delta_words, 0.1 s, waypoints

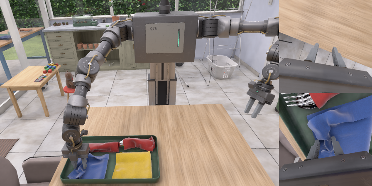R -310 732 655, 0 100 0, 100 0 -6, 36. L 505 555 782, -34 93 -16, -14 12 98, 41. Base. Camera 756, -2 48 88, 100 4 0

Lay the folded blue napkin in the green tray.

R up 40 tipnear 1 L left 1 tipaway 0 B500500500
